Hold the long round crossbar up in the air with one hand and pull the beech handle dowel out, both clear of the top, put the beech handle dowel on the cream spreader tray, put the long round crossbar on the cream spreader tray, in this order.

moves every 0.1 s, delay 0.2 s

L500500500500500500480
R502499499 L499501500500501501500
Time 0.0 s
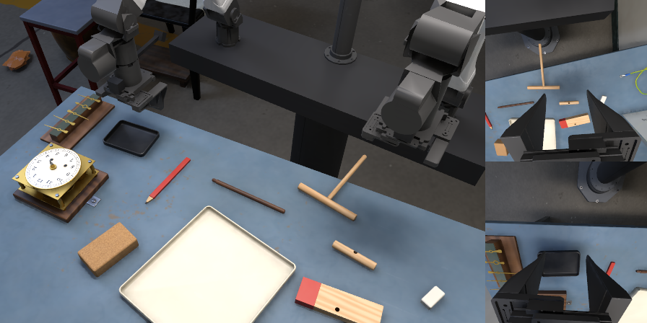C549 R443685459499600500585501447075 L573652395500600499584500446075

R505498498499498501500 L498503499500504502500
R509495496498497502500 L496505498499508503500
R514492494496496503500 L494508497499511505500
R518490490495494504500 L492511496499515506500
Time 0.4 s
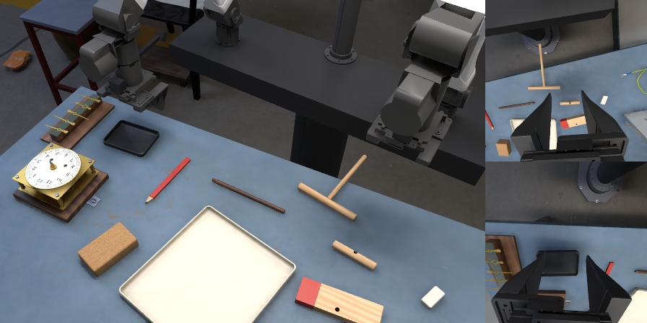C549 R444684458499600499585501448075 L573652395498600499583501444055

R522489487494493505500 L489513496499518508500
R526487485493492506500 L488514495498520509500
R530486484493491506500 L488514495498520509500
R532485484492490507500 L488514495499520509500
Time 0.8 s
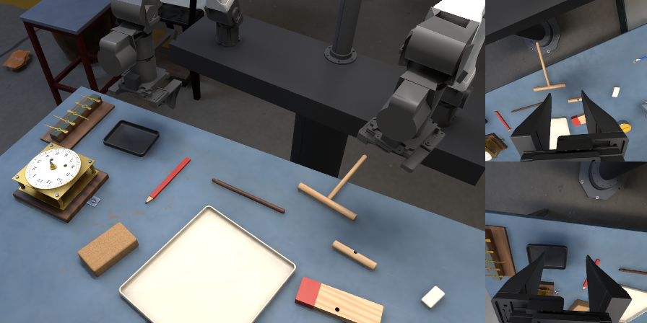C549 R451681454494600492589502455075 L570657393490600499570506429055

R533485483492490507500 L488514496499520509500
R534485483492490507500 L488515496499520509500
R534485483492490507500 L488516496498520509500
R534484484492490507500 L488516497498521509500
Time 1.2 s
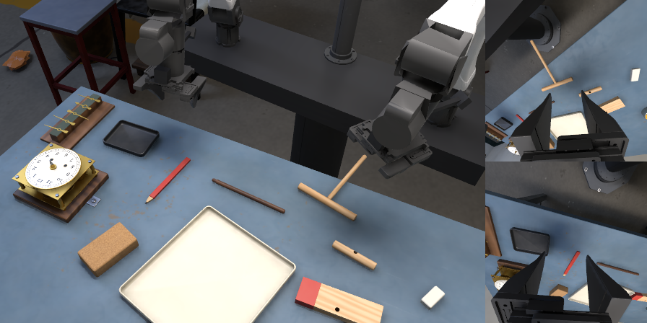C549 R463675448488598482594506467075 L565662392479598501549511413055

R534484483491490507500 L489517497499521509500
R533485484491490507500 L489517498499520509500
R532484484492490507500 L489517498499520509500
R532484484492490507500 L489516498498520508500
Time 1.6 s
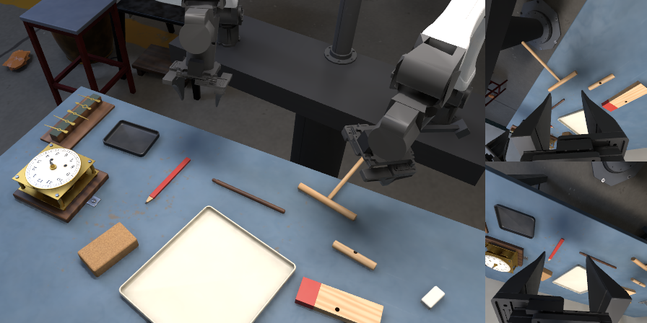C549 R476670442483594469597511480075 L561668390469595506523514404055

R533483482491490506500 L489516498498520508500
R533484481491490506500 L490516498499520509500
R533485481491490506500 L491517499499521509500
R533486481491490507500 L491517499499521509500
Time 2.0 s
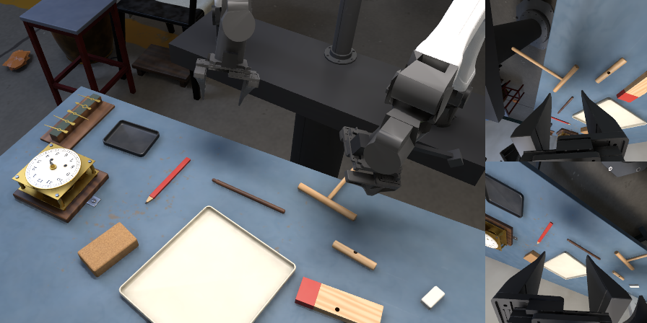C549 R488664436481589458598518492075 L558674389462592513497512401055

R532488482492490507500 L491517499499520509500
R530489482493490506500 L491517500499520509500
R527490484493491506500 L491518501499520509500
R524492485494492505500 L491517501499519508500
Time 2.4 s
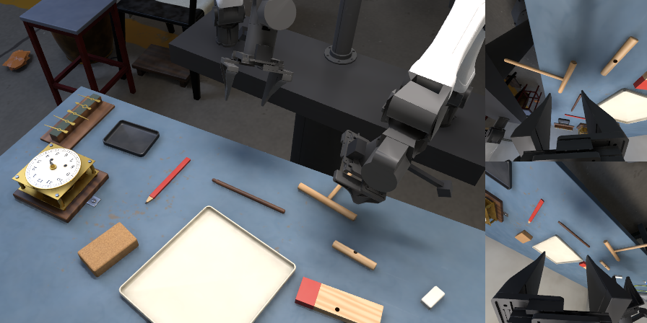C549 R501659430480582446597525502075 L554680389456587522470509405055

R521495487495494504500 L492514501499517508500
R517497488496495504500 L494512501499515507500
R513499489496496503500 L495510501499512506500
R509501490497496503500 L496508502499509504500
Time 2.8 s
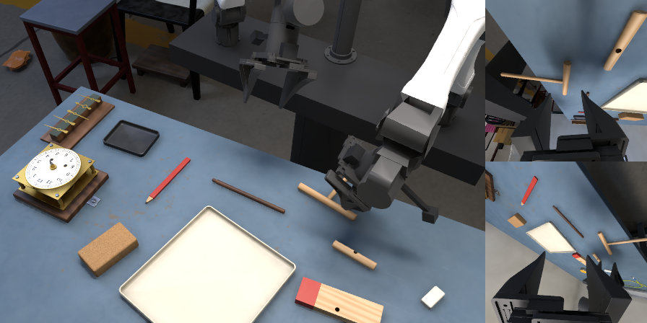C549 R510657425481577439594531510075 L552686390454583532446503416055

R504502492 L497505502500507503500
R501501494498498501500
hold
L499501501500501501500
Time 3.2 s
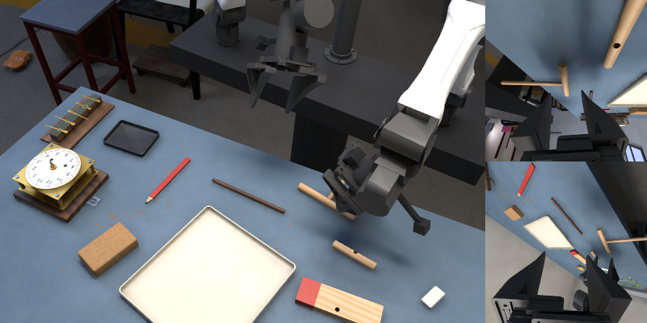C549 R512658422482575436593533512075 L551689390454581536439500421055

hold
L499501501500501501487
L499502503
L499506505
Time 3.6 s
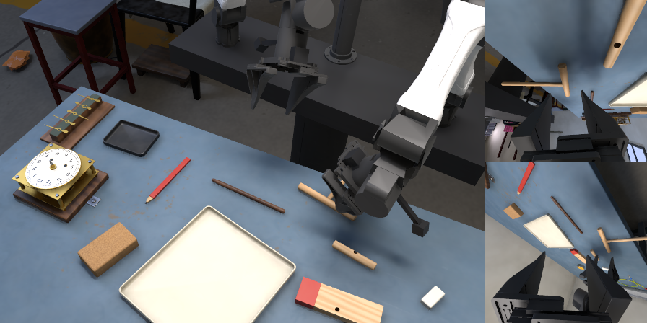C549 R513658422482574436593534513075 L551689390454581536438500421055

L497512507
L494518509500499501500
L493521509
L493522508
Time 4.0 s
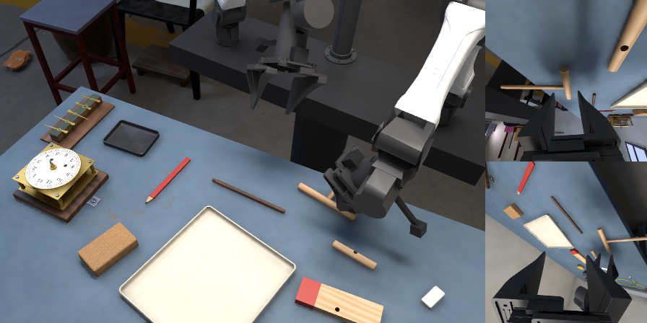C549 R513658422482574436593534513075 L550693392454581536438499422042

L494518506501500500500
L495513505
L497508503
L498505502
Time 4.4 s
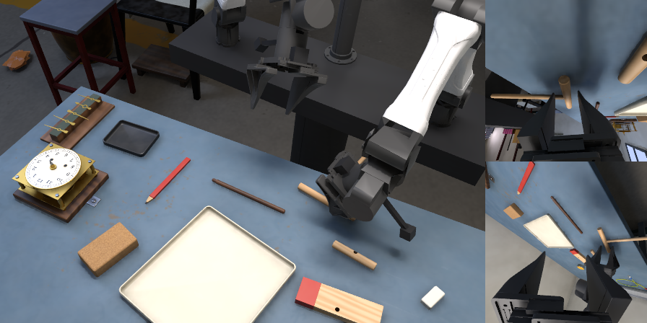C549 R513658422482574436593534513075 L548699394454581536438499422042

L499504502501499500460
L499504502501499500460
L500503503501500500465
L504503507
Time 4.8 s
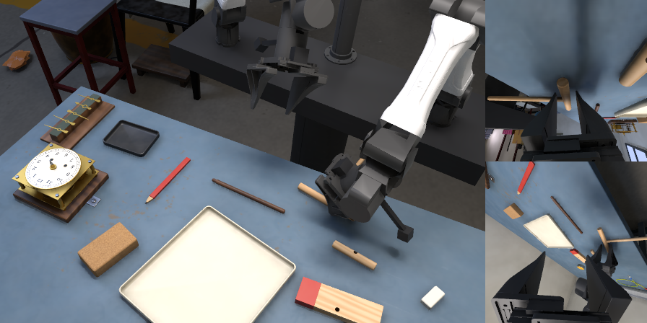C549 R512658422482574436593534513075 L547700394453581535438498421024

hold
L504500506
L504495506
L503488505503499497500
L500480502501497498500
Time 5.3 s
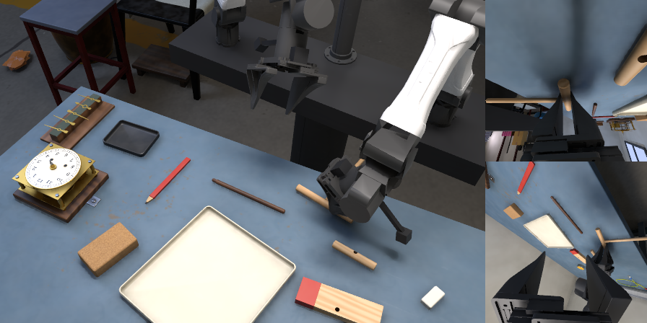C549 R513658422482574436593534513075 L546700394453581535438497422015

L497474499501493498500
L494472498500488496500
L491471496500484495500
L488471495500482494500
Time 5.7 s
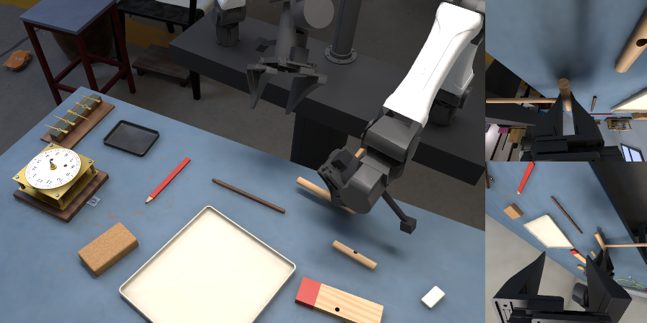C549 R513658422482574436593534513075 L546693394453581534442501418015

L485471494501481493500
L482471493501481493500
L479473493500480493500
L478476493500480493500
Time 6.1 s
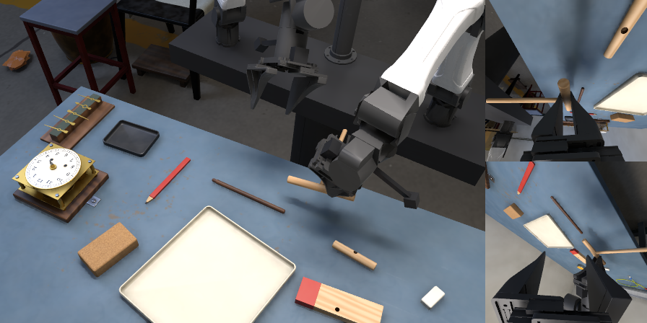C549 R513658422482574436593534513075 L541682392453585523463505407015

L478479492501480493500
L477481491501481493500
L477483492501482494500
L479486493501483494500
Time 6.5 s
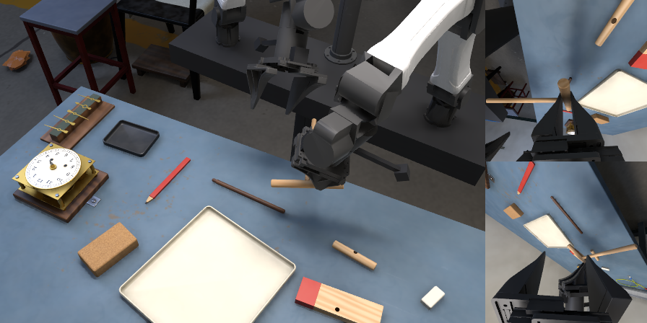C549 R513658422482574436593534513075 L533673389456589512488507401015

L482489495501486495500
L485491496501488496500
L488493498500491496500
L492496498500493497500
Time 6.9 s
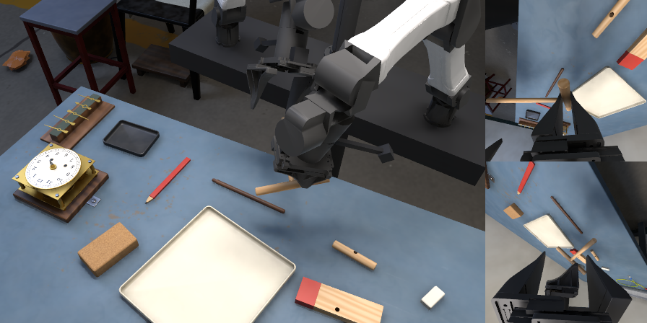C549 R513658422482574436593534513075 L525668386460592504508507401015

L496498499
L498499500501498499500
hold
hold
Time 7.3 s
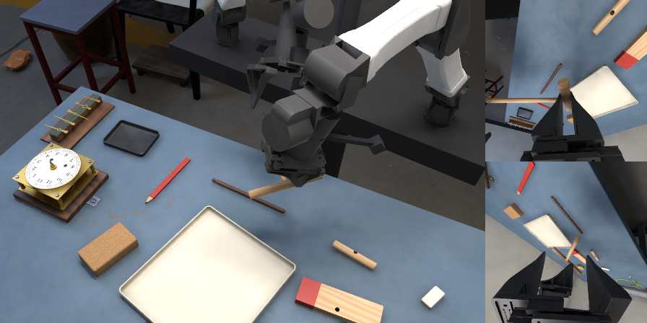C549 R513658422482574436593534513075 L522666385462593501515507401015

R501500499500500501465
R503503498500501501500
R505507496500502501500
R506515493501504500500
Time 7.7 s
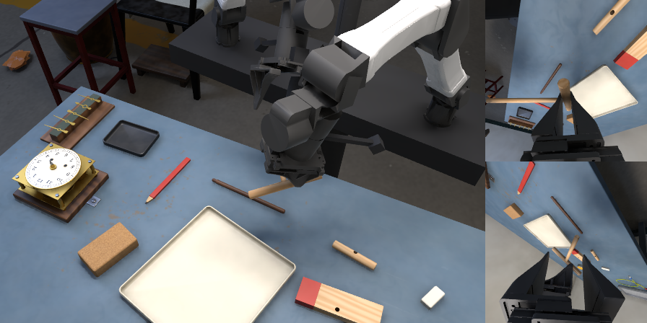C549 R513658422482574436593534513050 L521666385462593501516507401015

R505521490502505500500
R503523490
R500521491500503500500
R499515492
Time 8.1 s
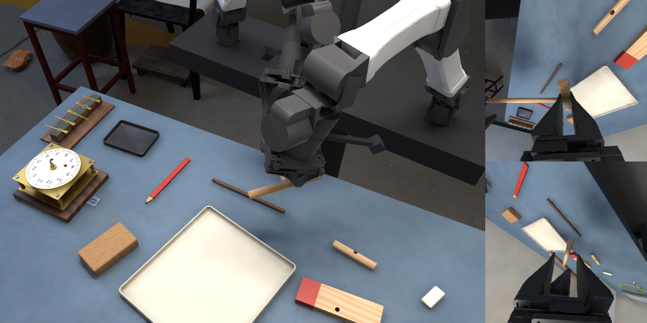C549 R515664419479576438593534510040 L521666385462593501516507401015

R499511494
R499506496
R499504498
hold
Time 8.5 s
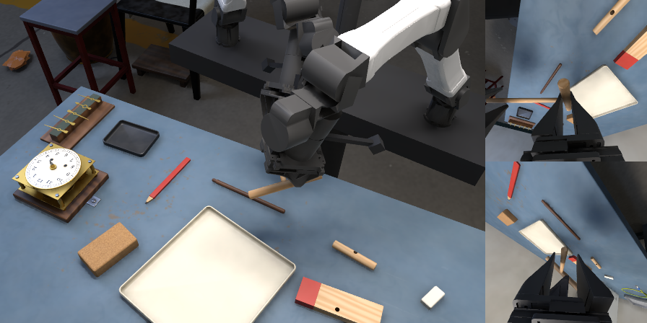C549 R515669417478576439594534508040 L521666385462593501516507401015

hold
R500501499500500500460
hold
hold
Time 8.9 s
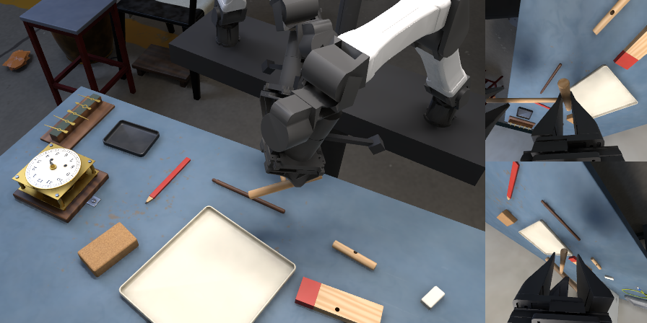C549 R514669417478576439594534508038 L521666385462593501516507401015

R500500499
R500502501501500500500 L499500498499499500500
R496507513507500502500 L499500485493498501500
R491512527514500503500 L498498470486496502500
R488516540520500502500 L497494458480496506500
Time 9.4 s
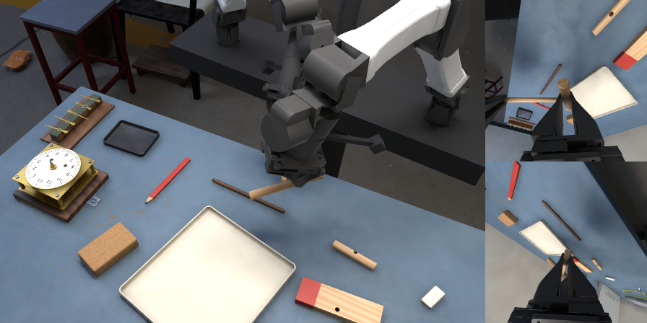C549 R514670417477576439594534508009 L522666385463593500516507401015

R486518550525501500500 L497489445474494509500
R484520559529502497500 L497486439470493514500
R483522568532502494500 L496483435467492517500
R484523573534503491500 L496481433466491520500
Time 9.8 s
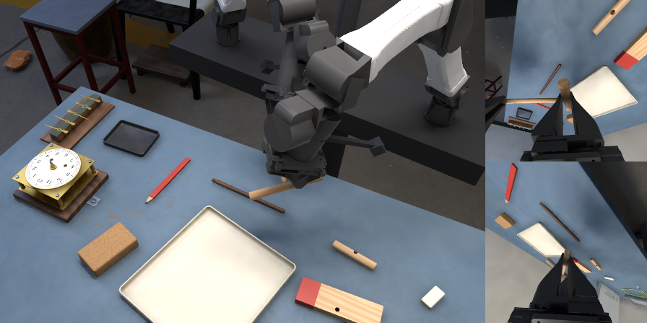C549 R514670418481578441595530509009 L523667383460592497516504401015

R485524575536503489500 L497479430465490520500
R488524576537503488500 L499477428464488520500
R492520569533503487500 L499477440468489520500
R502506535517506483500 L501486474482495518500
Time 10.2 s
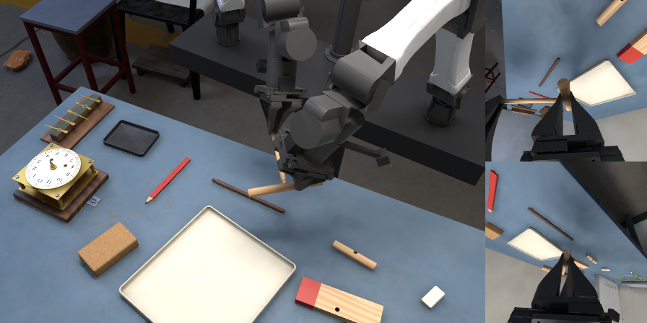C549 R514672422496585448599510509009 L523667380443582490517500402015

R506501518509506481500 L503493488489498517500
R508499509506507480500 L504495495492500517500
R508498505504507481500 L503496498494500517500
R507498501503506484500 L502497500496500514500
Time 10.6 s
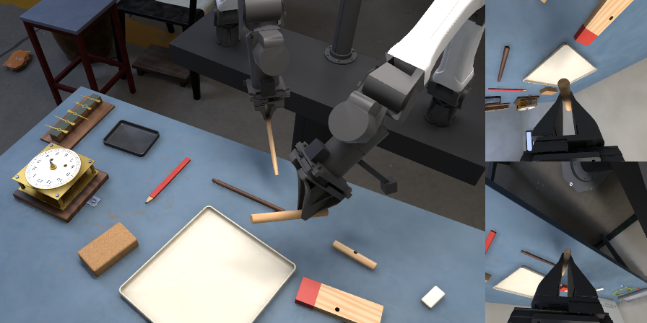C549 R513677438513596473599488505009 L524662366428559464529479407015

R505497499501504487500 L501498500497500511500
R504497498500502492500
hold
hold
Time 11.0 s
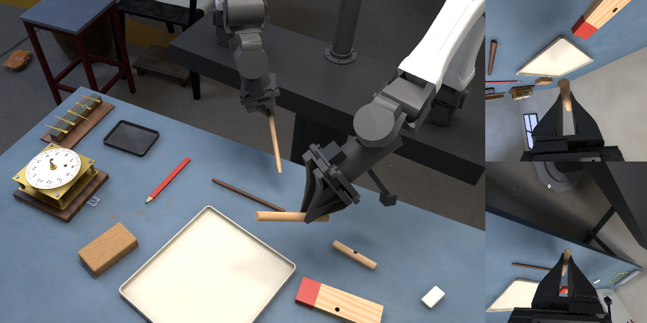C549 R515677439531592476595468497009 L525662365419544461533479408015

hold
R495498498499503500500
R488497496498505501500
R477496488496509503500
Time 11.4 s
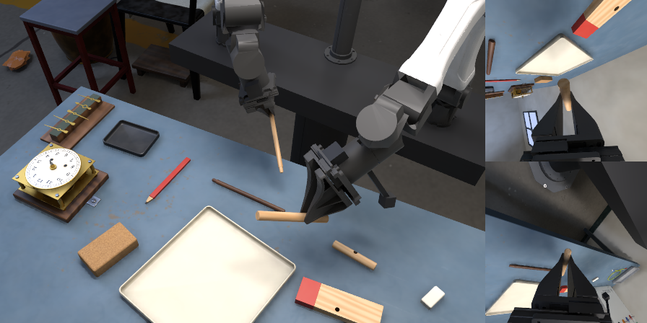C549 R516677439533591476594465496009 L525662365419543460533479408015

R468496478495512504500
R462498464493516506500
R462500452492518507500
R463504445492520508500
